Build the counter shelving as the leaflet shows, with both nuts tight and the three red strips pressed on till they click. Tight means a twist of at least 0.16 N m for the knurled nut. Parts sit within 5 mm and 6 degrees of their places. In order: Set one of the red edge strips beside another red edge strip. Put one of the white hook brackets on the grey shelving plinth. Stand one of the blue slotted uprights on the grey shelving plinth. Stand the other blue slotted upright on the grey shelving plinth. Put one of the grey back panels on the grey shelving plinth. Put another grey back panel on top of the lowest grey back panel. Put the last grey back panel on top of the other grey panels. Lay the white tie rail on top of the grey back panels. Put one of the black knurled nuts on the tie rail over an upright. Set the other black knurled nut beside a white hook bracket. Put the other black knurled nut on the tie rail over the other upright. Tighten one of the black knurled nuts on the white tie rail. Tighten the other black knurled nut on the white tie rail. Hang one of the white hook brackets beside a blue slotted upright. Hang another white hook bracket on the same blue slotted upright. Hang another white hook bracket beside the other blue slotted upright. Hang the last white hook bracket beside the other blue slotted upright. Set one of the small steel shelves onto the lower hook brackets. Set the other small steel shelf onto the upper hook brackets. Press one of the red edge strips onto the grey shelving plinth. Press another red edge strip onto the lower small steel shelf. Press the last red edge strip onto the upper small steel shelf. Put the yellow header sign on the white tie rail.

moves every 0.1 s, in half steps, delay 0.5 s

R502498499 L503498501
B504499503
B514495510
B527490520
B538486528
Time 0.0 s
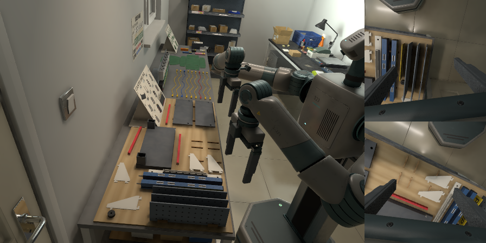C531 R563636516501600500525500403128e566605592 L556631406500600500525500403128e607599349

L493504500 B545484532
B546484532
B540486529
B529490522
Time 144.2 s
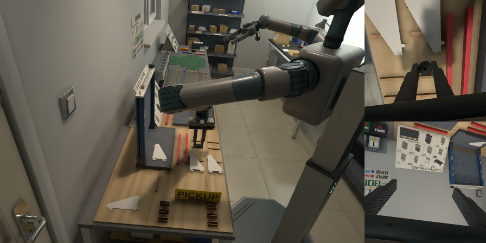C531 R579586656415547475522487403126e716567644 L537700519500600499400500496028e500594451

hold
hold
hold
L501500497
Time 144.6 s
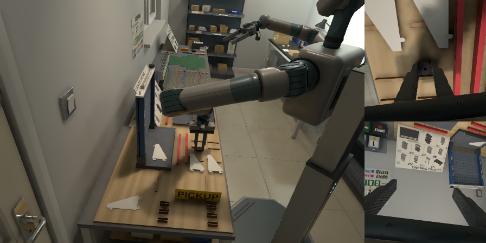C531 R579586655415547475522487403126e716567644 L539707522500600500400500496028e501600457

Le499496505
hold
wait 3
L501500497500500500514
L501500497500500500510
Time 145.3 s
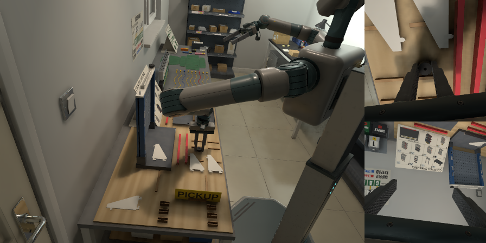C531 R580586655415547475522487403126e716567644 L539707522500600500400500496028e501600457

hold
hold
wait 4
L502474499
L502434499
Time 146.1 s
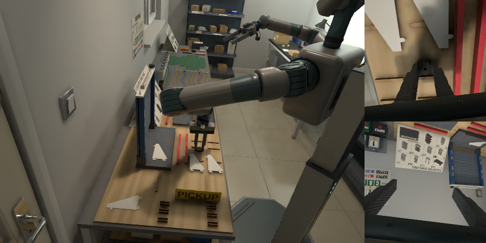C531 R580586655415547475522487403126e716567644 L539707522500600500400500496030e501600457

L501416497
L501436497
L501468497
hold
hold
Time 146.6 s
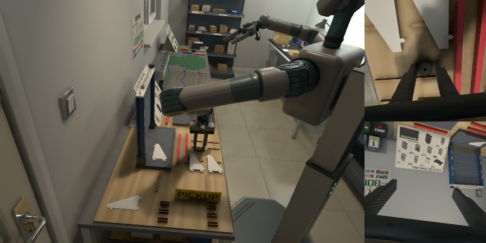C531 R579586655415547475522487403126e716567644 L539707522500600500400500496038e501600457

hold
hold
B501499506
B502497516
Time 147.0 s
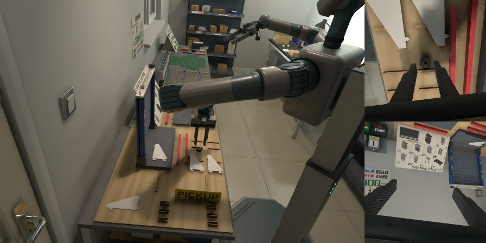C531 R580586655415546475522487403126e716567644 L539696522500600500400500496038e500594454

B503494529
B504491540
B505489550
B506487560
